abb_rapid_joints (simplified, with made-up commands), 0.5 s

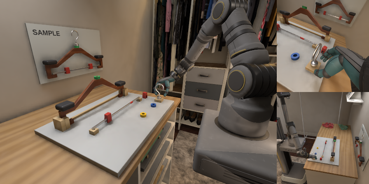R joints 56 29 6 111 59 51 -84, 409 -193 894, 0 49 -87, 100 -1 0, 38, tips 13 14 104, 18 65 105, 4 65 105. Torso joints 531. Base. Camera 163 520 1166, 45 -83 -33, -88 -48 0
MoveAbsJ [55.6,29.4,5.9,111.2,59.4,51.4,-83.8], v10, fine, tool0;
g_MoveTo 37.6;
Set_thumb [12.7,14.5,104.1];
Set_index [17.9,64.6,104.9];
Set_middle [3.8,64.8,104.9];
Set_torso [531.3];
Set_base [0.0,0.0,0.0];

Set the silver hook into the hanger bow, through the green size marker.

MoveAbsJ [55.1,29.0,7.1,114.6,61.9,48.5,-86.2], v40, fine, tool0;
g_MoveTo 37.9;
Set_thumb [12.7,15.4,104.1];
Set_index [17.9,63.6,104.9];
Set_middle [3.8,64.0,104.8];
Set_base [0.0,-0.2,0.0];
